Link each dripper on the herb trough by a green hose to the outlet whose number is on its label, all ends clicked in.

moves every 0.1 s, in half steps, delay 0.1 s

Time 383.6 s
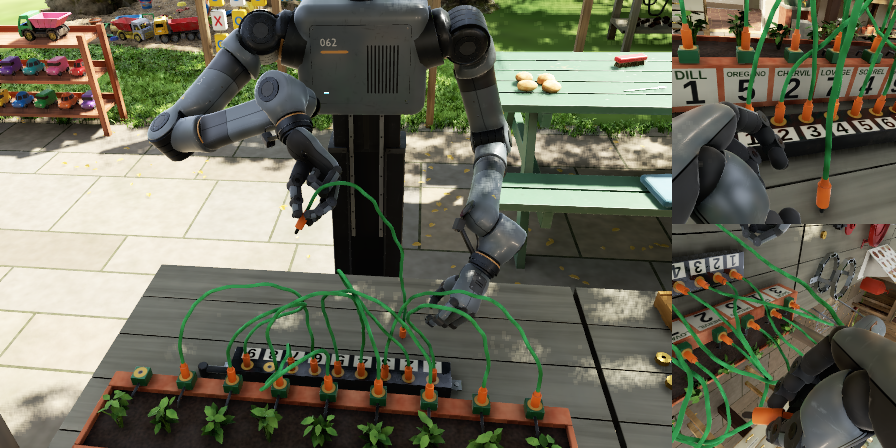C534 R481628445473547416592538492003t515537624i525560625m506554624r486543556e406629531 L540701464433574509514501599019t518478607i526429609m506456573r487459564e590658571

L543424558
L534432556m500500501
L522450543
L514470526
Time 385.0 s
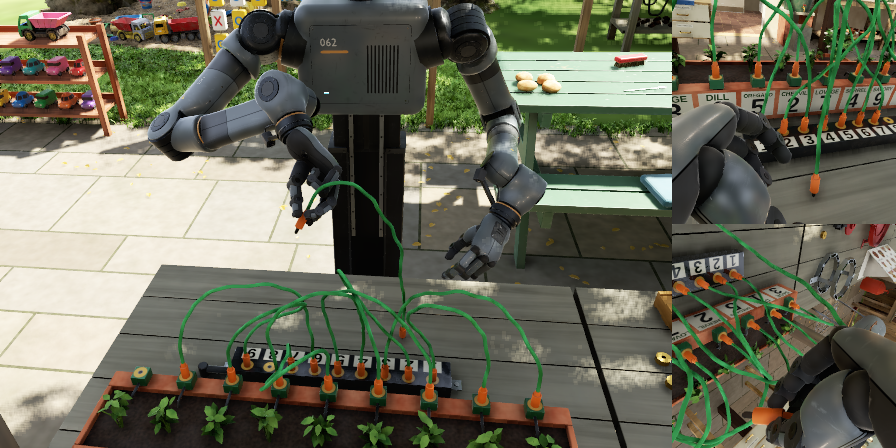C534 R481628445473547416592538492003t515537624i525560625m506554624r486543556e406629531 L550683478433573509514500599046t516491620i528411623m506447604r487460566e598650586

Lt501510499i501493499m500472503
Li500498500m500487500
Lt500501500m500492500
hold
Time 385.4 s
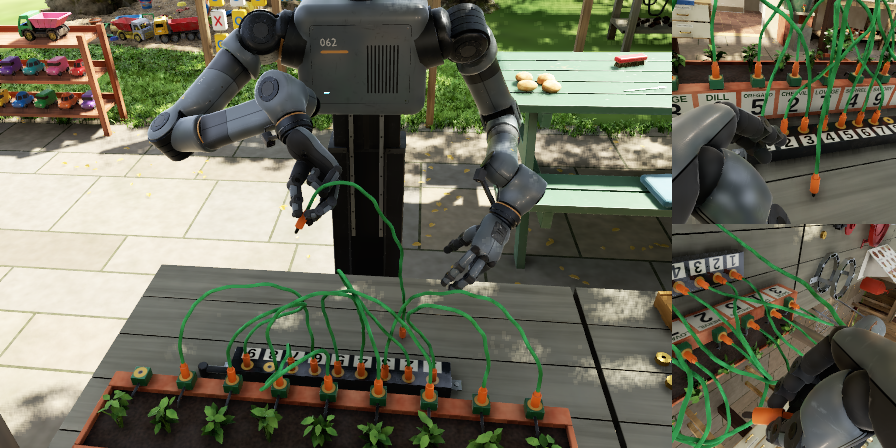C534 R481628445473547416592538492003t515537624i525560625m506554624r486543556e406629531 L550683478433573509514501599096t517513622i529393623m506397624r487460566e598650586

L498500500497504497500t500497501i500504501m500505500
L494500501484518488500t500491502i499509502m500512500
L492500500470534478500t500489502i499513501m500512500
L490500500463542474500t500490501i499513500m500512500
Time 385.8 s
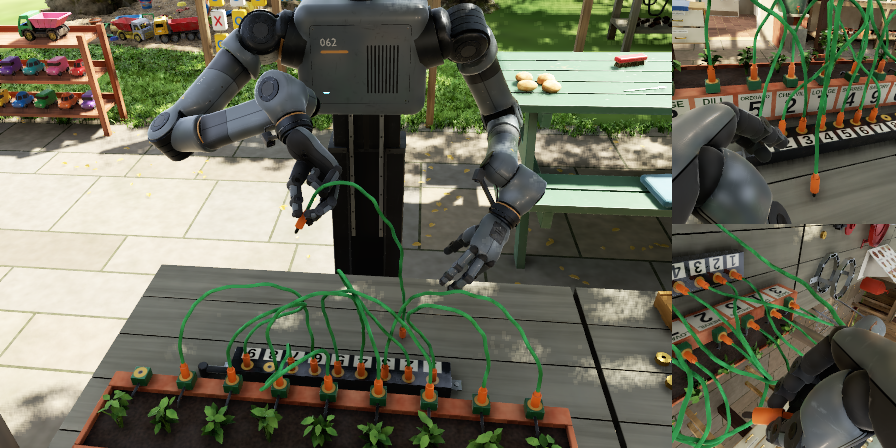C534 R481628445473547416592538492003t515537624i525560625m506554624r486543556e406629531 L549684478436576509520505598094t517509623i529398625m506399625r487460566e600649586

L487500501462546472500t500489500i499510500m500512500e530490477
L487500501460548470500t500491500i499511500m500512500
L487500503460548472500t500491500i499512500m500512500
L487500503460546472500t500490500i499511500m500512500
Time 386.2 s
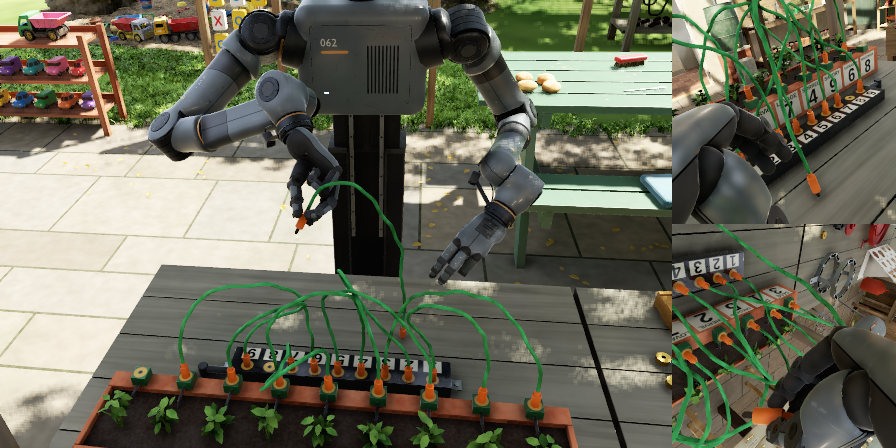C534 R481628445473547416592538492003t515537624i525560625m506554624r486543556e406629531 L547684478456590504553523582065t517495624i527414625m506415625r487460566e607647581

L489502503458546471500t500491500i499511500m500512500
L489502503458548471500t500491500i499505500m500505500
L489504503460548472500t499491500i500505500m500504500
L489504503460546470500t500500499
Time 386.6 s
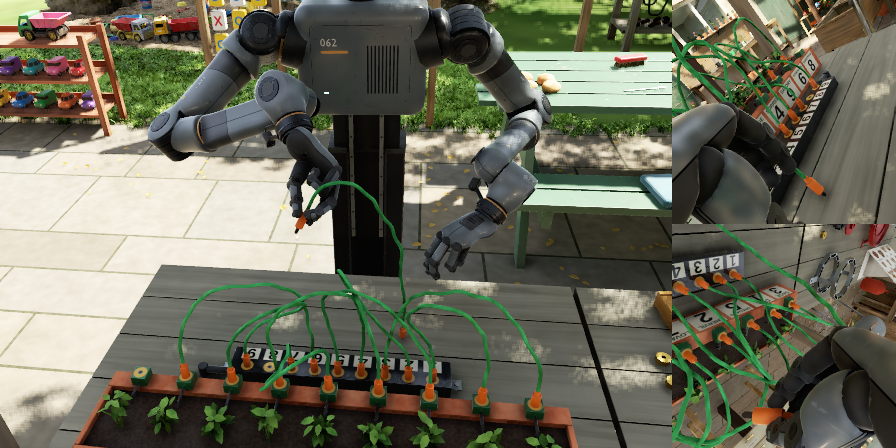C534 R481628445473547416592538492003t515537624i525560625m506554624r486543556e406629531 L546685478475596487582528549041t517485624i526427625m506428625r487460566e614643576

L489504503460546470500t500493499i499507499m500506499r500500499
L490504506460548472500t500497500i500501500m500501500r500500501
L490506506460548472500t500493499i500503499m500503499r500499500e519482482
L491506504460548472500t500498500i500498500m500498500r500500501
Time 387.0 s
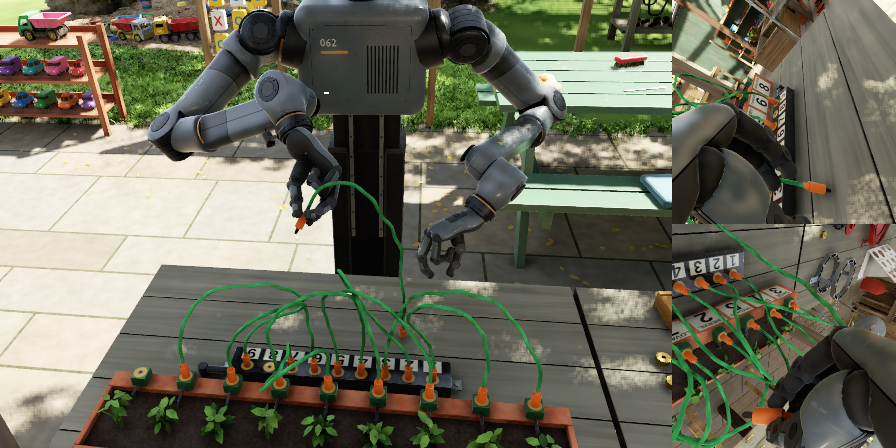C534 R481628445473547416592538492003t515537624i525560625m506554624r486543556e406629531 L544686478487593465598517510030t517478623i525432625m506432624r487460566e619638571

L491506504460546472500
L489506501463542474500
L484504498468536478500
L477504492479524485500
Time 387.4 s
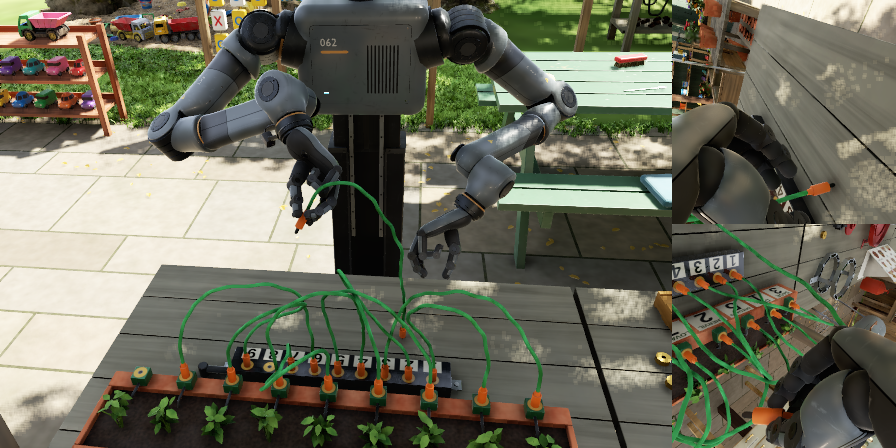C534 R481628445473547416592538492003t515537624i525560625m506554624r486543556e406629531 L542687478490581442597494475029t517476623i526430624m506430624r487460567e623635567

L473502485488514491500
L471500483495506495500
L471500485
L478500488500500500500
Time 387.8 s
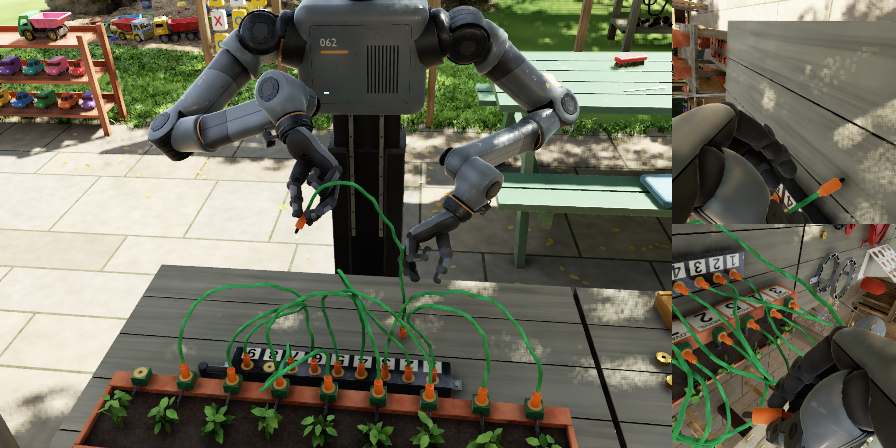C534 R481628445473547416592538492003t515537623i525560625m506554624r486543556e406629531 L537687475489575435592482464030t517476623i526430624m506430624r487460567e621637561

L487500493
L495500497
hold
hold
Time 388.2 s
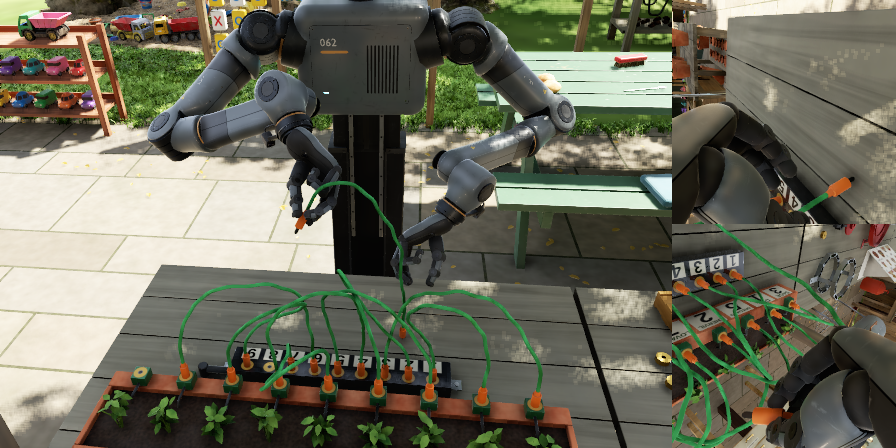C534 R481628445473547416592538492003t515537623i525560625m506554624r486543556e406629531 L533687473489575435591482464030t517476623i526430624m506430624r487460567e619639558

L492524492506498510500e488512497
L484550482514496518500e481520487
L481564477517496523500
L480564474515494522500
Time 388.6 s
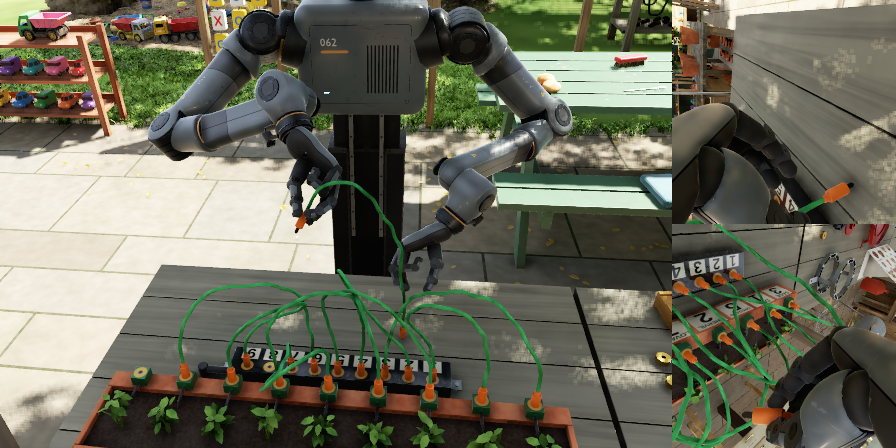C534 R481628445473547416592538492003t515537623i525560625m506554624r486543556e406629531 L531693472485577438593490465030t517476623i526430624m506430624r487460567e617642557

L481558475512496517500
L483546477509498513500
L490530483504498507500
L495516488
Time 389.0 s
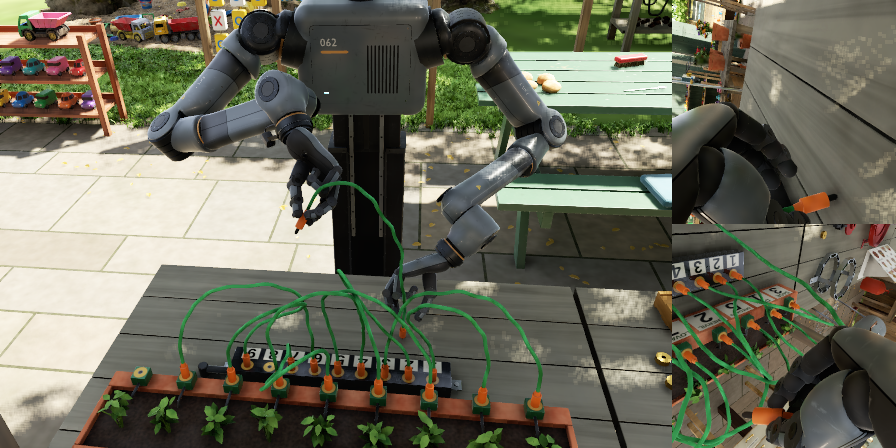C534 R481628445473547416592538492003t515537623i525560625m506554624r486543556e406629531 L527705466476580445594506467030t517476623i526430624m506430624r487460567e612645551

L497506495
hold
hold
L498508493
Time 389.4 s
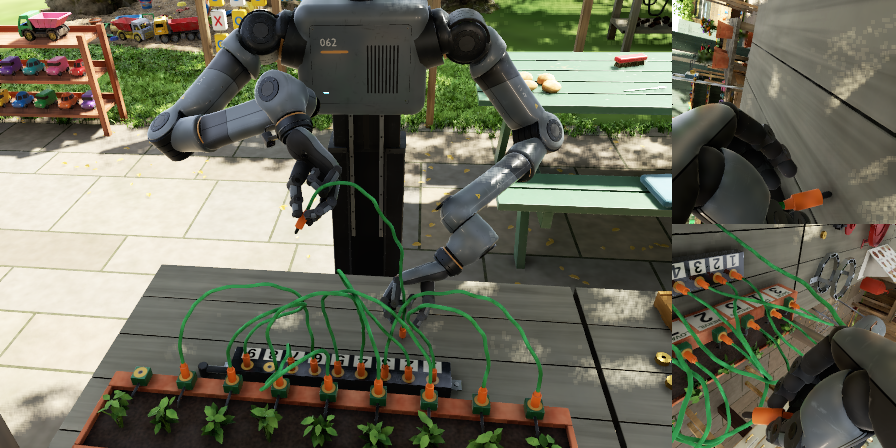C534 R481628445473547416592538492003t515537623i525560625m506554624r486543556e406629531 L526707465476580445594507468030t517476623i526430624m506430624r487460567e611646549

L497514487t500498500i500502500m500502500
L497512487t500495500i500504500m500505500
L498510491i500504500
Lt500496500i500504500m500505500
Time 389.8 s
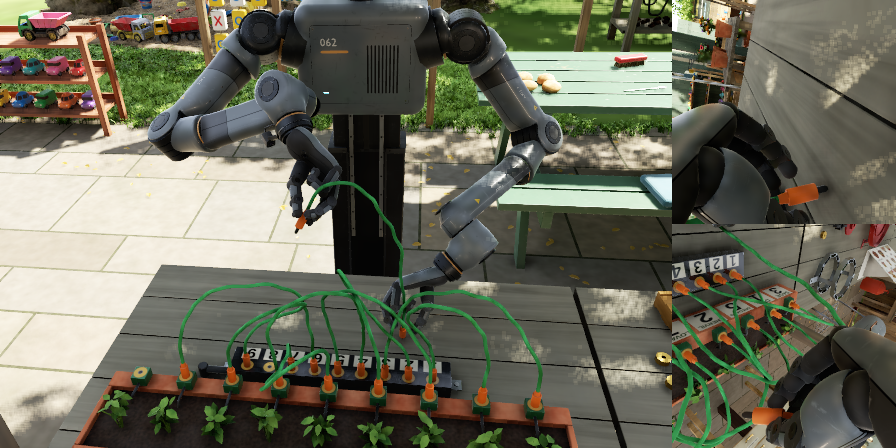C534 R481628445473547416592538492003t515537623i525560625m506554624r486543556e406629531 L526709463476580445594507468026t517474623i525432625m506432624r487460567e609647548

Lt500497500i500504500m500505500
Lt500496500i500504500m500505500
Lt500496500i500505500m500505500
Lt500496500i500505500m500505500
